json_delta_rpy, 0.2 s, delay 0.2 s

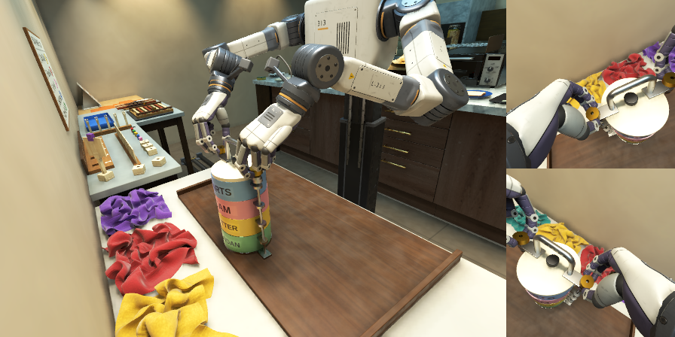R 665 13 249, 0 27 -96, 100 -1 0, 18, tips 14 30 124, 25 65 126, 6 62 124, -9 40 62, -21 39 56. L 694 180 250, -5 -27 -96, -99 16 1, 20, tips 15 -30 124, 24 -64 125, 7 -65 125, -10 -40 63, -21 -40 56. Base. Camera 1019 557 488, -58 -69 -43, -73 68 -10

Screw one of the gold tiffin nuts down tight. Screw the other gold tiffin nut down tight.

{"right": {"rotation": {"roll": -0.1, "pitch": -0.5, "yaw": -13.8}, "grip": 0.03, "thumb": {"thumb_x": 0.7, "thumb_y": -0.2, "thumb_z": -0.9}, "ring": {"ring_x": 0.0, "ring_y": 0.0, "ring_z": -1.3}, "little": {"little_x": -0.2, "little_y": 0.1, "little_z": -1.2}}, "left": {"position": {"x": 1.0, "y": 0.0, "z": 0.0}, "rotation": {"roll": 0.0, "pitch": -0.2, "yaw": -16.2}, "grip": 0.05, "ring": {"ring_x": 0.0, "ring_y": 0.1, "ring_z": -1.5}, "little": {"little_x": -0.2, "little_y": -0.2, "little_z": -1.2}}}
